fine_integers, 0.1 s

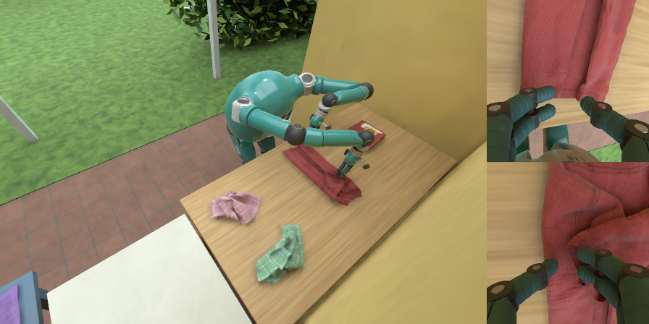R 602 38 854, 1 -7 -100, 1 -100 7, 20, tips 0 -19 146, 12 18 147, -12 18 147. L 336 37 886, 0 -40 -92, 9 -91 39, 27, tips 0 23 146, 12 -22 146, -12 -21 146. Base. Camera 853 -808 1763, -51 40 -76, 60 80 2
60159,3850,85367,30703,150,88,1987,0,-1902,14559,1152,1796,14674,-1151,1794,14683,33596,3749,88639,27325,1297,-285,2692,0,2266,14576,1152,-2164,14632,-1151,-2108,14644,0,0,0

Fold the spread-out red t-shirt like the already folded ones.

60157,4171,85365,31073,-121,80,1995,0,-1892,14561,1151,1763,14663,-1152,1783,14688,34230,4837,89429,27544,1824,-343,2684,0,2261,14581,1152,-2264,14655,-1152,-2097,14650,4,3,0
